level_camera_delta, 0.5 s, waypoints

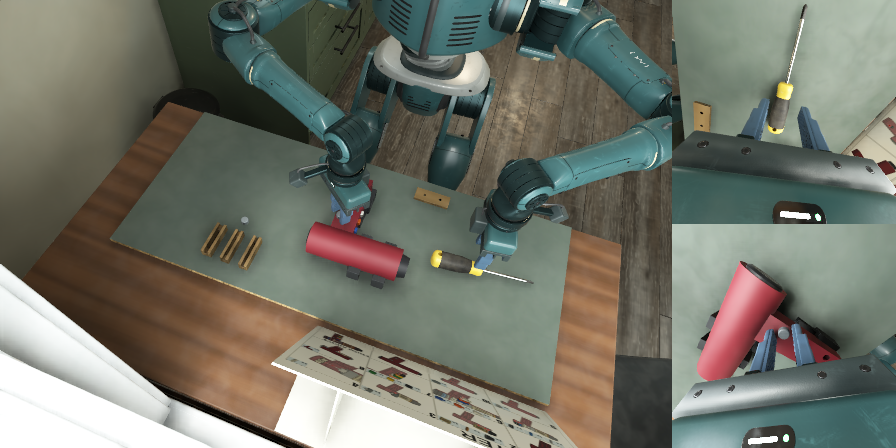R 36 763 505, -1 100 0, -48 0 88, 23. L 296 750 414, 0 100 0, -23 0 -97, 42. Base. Camera 839, 3 85 53, 100 -3 0

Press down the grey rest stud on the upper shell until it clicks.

R500492500500500499477 L500500500500500500500 B500500500
